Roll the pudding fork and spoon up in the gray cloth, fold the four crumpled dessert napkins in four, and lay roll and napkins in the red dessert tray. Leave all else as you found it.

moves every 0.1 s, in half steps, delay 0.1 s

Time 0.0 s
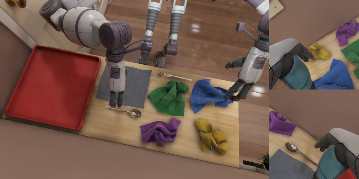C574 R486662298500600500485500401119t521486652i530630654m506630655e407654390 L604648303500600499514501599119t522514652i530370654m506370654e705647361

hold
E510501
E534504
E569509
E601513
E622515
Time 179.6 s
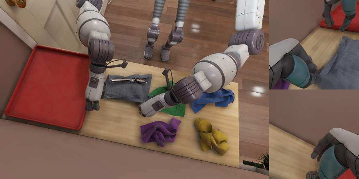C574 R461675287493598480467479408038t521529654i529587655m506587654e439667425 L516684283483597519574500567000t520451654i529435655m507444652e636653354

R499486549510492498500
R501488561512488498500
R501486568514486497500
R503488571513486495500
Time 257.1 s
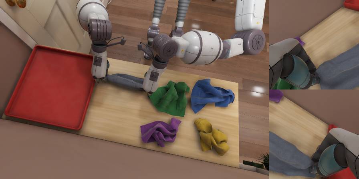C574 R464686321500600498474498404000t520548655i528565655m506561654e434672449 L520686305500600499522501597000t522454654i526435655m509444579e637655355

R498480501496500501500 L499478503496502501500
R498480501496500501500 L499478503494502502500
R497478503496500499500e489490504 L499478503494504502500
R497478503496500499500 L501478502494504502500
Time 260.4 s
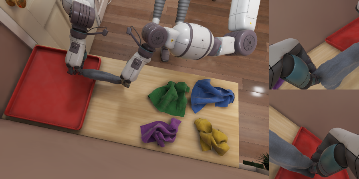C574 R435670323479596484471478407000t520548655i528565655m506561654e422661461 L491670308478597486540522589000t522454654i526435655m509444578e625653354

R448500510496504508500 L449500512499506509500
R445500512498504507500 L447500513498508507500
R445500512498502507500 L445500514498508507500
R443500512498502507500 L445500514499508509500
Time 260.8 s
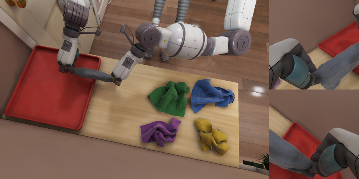C574 R424670325474595483470475408000t520548655i528565655m506561654e420658466 L481670311472595487543524587000t522454654i526435655m509444578e619654354

R445500512498502507500 L445500514499506509500e466502506
R445500512498504507500 L448500515498506507500
R447500513498504507500e487480524 L448498515498506507500
R449502512498504507500 L450502514501508508500
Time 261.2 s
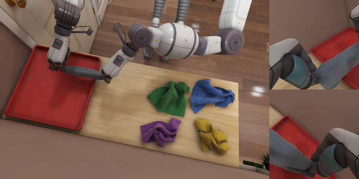C574 R413670327469594482470473409000t520548655i528565655m506561654e417654471 L470670314467594488546527585000t522454654i526435655m509444578e611655356

R451502512498502507500 L454500513500506506500
R455500510498502507500 L457500511498506507500
R459500511498502505500 L460500513498506507500e475500507
R463502509498502505500 L466502511498504507500e481500505
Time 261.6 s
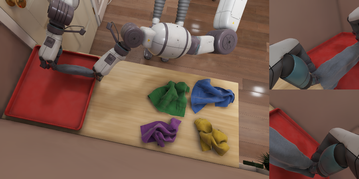C574 R402670330465592482469470410000t520548655i528565655m506561654e415651475 L460670316463592489549529582000t522454654i526435655m509444578e604656357

R467502508498502505500 L469500507498504507500
R469504509498502505500 L471504508498504505500
R471504508498502505500 L473504508498504505500e484498504
R471506508498502505500 L472506510498502505500e487490498
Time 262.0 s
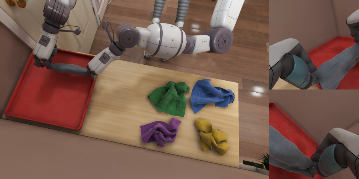C574 R395670331462590481469468410000t520548655i528565655m506561654e415650478 L453671318459591490550532581000t522454654i526435655m509444578e600656359

R473508508498504505500 L473506508498502505500e489484493
R473510508497504503500 L475508507498504505500e491486493
R477510506495502504500 L479508506e493486494
R479508506 L481510505499502504500e493486494
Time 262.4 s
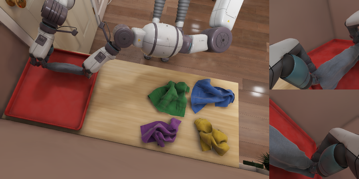C574 R390672333459589480468466412000t520548655i528565655m506561654e416651481 L447672320456589489551535579000t522454654i526435655m509444578e598654358

R481508507498502505500 L481508505499502504500e493486494
R481508507 L484508504499502504500e495486493
R487508505499502503500 L487506505499502503500e495484493
R488502502 L491504503e497482492
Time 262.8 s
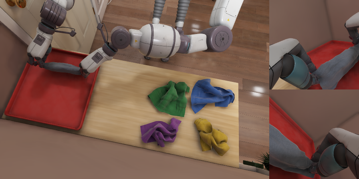C574 R386674334456588479468463413000t520548655i528565655m506561654e416652483 L443674321453588489551537578000t522454654i526435655m509444578e596651357

R494502502498500501500 Le500488494
L498500501
hold
hold
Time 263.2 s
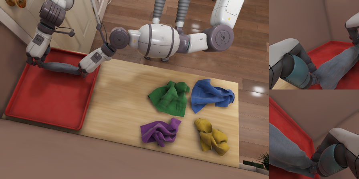C574 R384674334456587478468462413000t520548655i528565655m506561654e417652484 L441674321453587489551537578000t522454654i526435655m509444578e596648355

hold
hold
R501504502 L501504504499500503500e505496496
R499510504 L502508506e508490493
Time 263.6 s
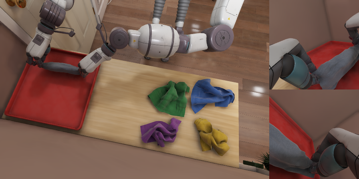C574 R384674334456587478468462413000t520548655i528565655m506561654e417652484 L441674321453587489551537578000t522454654i526435655m509444578e595648356

R500514506 L502512506e508488493
R501516508499500503500 L502512506e506490493
R503516508 L503516508498502501500e508492493
R503518509498500501500 L503516509e509492495
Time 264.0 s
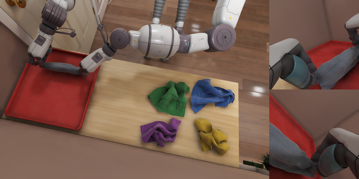C574 R384677336455587478468462413000t520548655i528565655m506561654e418654485 L441677323452587489550538577000t522454654i526435655m509444578e596646354

R501514508 L505514509499500503500e508498497
R502516510 L503512509
R502514510 L503514509
R502512512 L502512512
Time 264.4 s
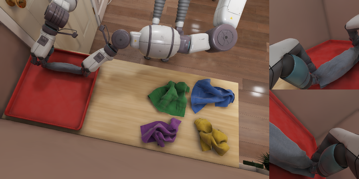C574 R385680338455587477468461413000t520548655i528565655m506561654e419656487 L442680325451586488550540577000t522454654i526435655m509444578e598646354

R503510514 L503510514
R503510514 L503510514
R503508514 L503508514
R503510514 L505510513
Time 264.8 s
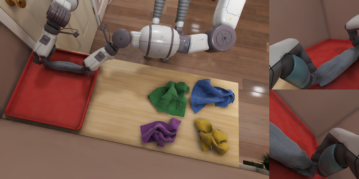C574 R385682340455587477468461414000t520548655i528565655m506561654e420657490 L443682327451586488550540577000t522454654i526435655m509444578e598649355

R503508514 L505508513
R503508514 L505508513
R503508514 L503506514
R502506512 L502506512
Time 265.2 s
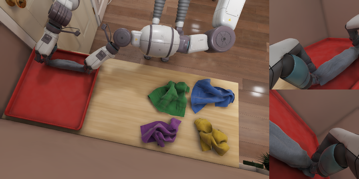C574 R386684343455587477468461413000t520548655i528565655m506561654e421658493 L443684330451586488550540577000t522454654i526435655m509444578e599651356

R502506510502500499500 L502504512501500497500
R502506510504500499500 L502506510503500497500
R502504510506500498500 L502504510505502496500
R502504510 L502504510e501492496
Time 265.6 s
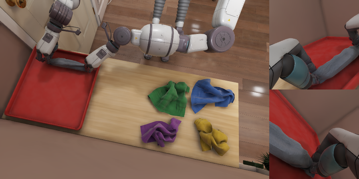C574 R387685345456587479468463413000t520548655i528565655m506561654e422658495 L444685332452587489551538577000t522454654i526435655m509444578e599652356

R502504510504500499500 L502502510504500499500e501492496
R502506510506502498500 L502504510506500498500
R501504508506502498500 L503504509505500496500
R503504508506500498500 L503504508505500496500
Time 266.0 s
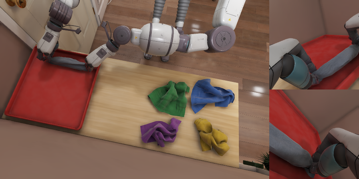C574 R387686347457588482467466412000t520548655i528565655m506561654e421656496 L444686334453588492552535578000t522454654i526435655m509444578e599651356

R501504508506500498500 L501504508505500496500
R502506510506500498500 L501502508505500496500
R501506508506500498500 L501502508
R500506506e492484501 L502502506504500499500
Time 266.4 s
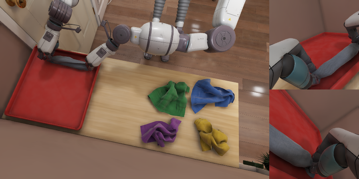C574 R388686349458589485467469411000t520548655i528565655m506561654e420654496 L445686336455589495552531579000t522454654i526435655m509444578e599650355

Re494488500
R499506503502500499500 L500502500t502474490i504526489
Li504525489
R498506501 Lt502473490i504526489
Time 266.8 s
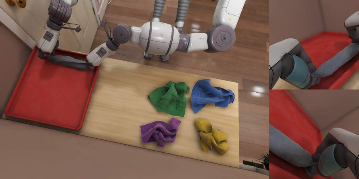C574 R388686350458590486467471410000t520548655i528565655m506561654e418652496 L445686337456590496552530580000t521454654i525435655m509444578e599650355

Lt503471488i505529487
Rt504528489i500480492m501493496 Lt503474490i505526489m500500501
R497504499502500499500t503516494i501493497m500500498 L499500498501500497500t501485494i502513494m500501506
R497504499504500499500t502507498i502500500m500503500 Lt500494498i500502499m500500507
R497502497504500499500t502500499i503504500m500508501 L499498498503500497500t500502499i499493500m500502510
R497500497504500499500t502504499i502502499m500504501 L499496498503500497500t501500500i500497500m500501509
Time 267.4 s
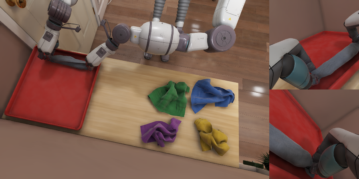C574 R388686350459590487467472410000t520547654i529565655m506562653e418651496 L445686337457590496553529580000t521453653i525433655m509445583e598649355

R497498497504500499500t502500499i501507499m500506501 L499494496503500497500t500504500i499494499m499500507
R499496498504500499500t502503499i501508499m500501500 L499496496503500497500t500501500i499497499
R499496498504500499500t501498499i500507497m500504500 L501496497t500505500i499495500
R499496498i500501500m500501500 L502494499504500499500t500502500i500498500m500500501
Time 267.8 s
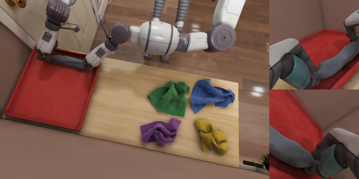C574 R387686349460591490466475409001t522548653i530570655m506569655e416649494 L445686336459591498553526581000t521456653i524428654m508445592e597647355

R497496499502500499500t500494500i500502500m500505500 L502496499t500505500i499495500
R498496501504500499500t500492500i500504501m500507500 L501496497504500499500t500507500i499493500
R498496501t500489501i499508501m500510500 L502498499t500510500i498490500
R498492501t500488500i499510500m500511500 L504492499501500497500i499492500e501484491
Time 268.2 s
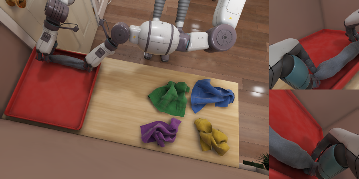C574 R387685349460591491466477409009t522544653i530574654m506573655e415647493 L445685336459591500553523581006t521460653i524423654m508445593e597647354

R500486500502500499500 L506488500e503472486
R502476499 L508478499e506468483
R504468499 L511470500502500499500e510472486
R504464501 L513464500
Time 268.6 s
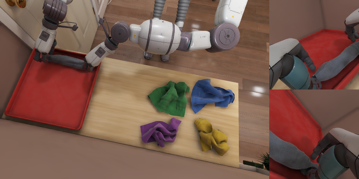C574 R387682349461592493466478408030t522532653i529583654m506584655e414645493 L446682336460592501553523581017t521468653i523416654m508445593e598642352

R504458501502500499500 L513456500
R504458501 L515458499
R504458499 L515458499502500499500
R504464501 L512464498e509476488
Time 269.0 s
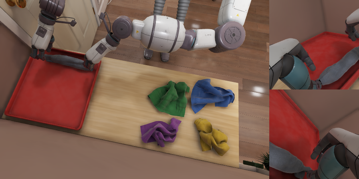C574 R388674349461592493466479408031t522532653i529584654m506584655e412641492 L449674336460592501554522582017t521468653i523416654m508445593e600638350

R504470501 L508470499
R503480501 L505480502
R500492500
hold
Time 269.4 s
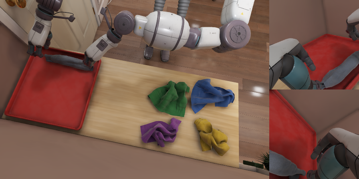C574 R389668350461592493466479408031t522532653i529584654m506584655e411638492 L451668336461592502554521582017t521468653i523416654m508445593e602635348

hold
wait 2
Rt500495501i500507502m500496497
Rt499481503i497522503m501481483
Rt499466501i494534501m502474463
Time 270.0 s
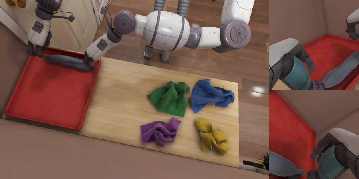C574 R388668350461592493466479408032t522531653i529585655m506583654e411638491 L451668336461592502554521582017t521468653i523416654m508445593e602635348

Rt500463499i493534498m502476450
Rt501472497i495524496m502489457
Rt501484497i498513497m501496479
Ri499505498m500498492
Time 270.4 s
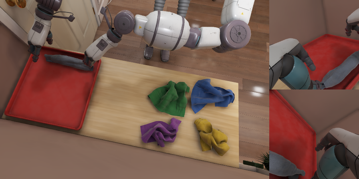C574 R388668350461592493466479408076t521493654i523624655m508555603e411638491 L451668336461592502554521582017t521468653i523416654m508445593e602635348

Rm500500496
R504500499t500502500i500499500 L503500497
R515498494501498497500t500505501i500496501 L516498492499498498500
R530494489t500509501i500492502 L531494486499498496500
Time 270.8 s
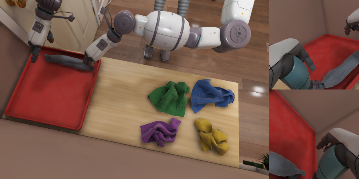C574 R389668349461592493466479408083t522488652i522628653m508554593e411638491 L451668336461592502554521582017t521468653i523416654m508445593e603635348

R542490487501496496500t500510501i500490501 L544490482501498496500e536486489
R550490484501496496500t499511501i499489501 L551490477501496496500e542482487
R555488482502496493500t499511500i499490500 L557488475501496496500e546482487
R559490481502496493500t500511500i500490500 L561488475500496494500e549486488
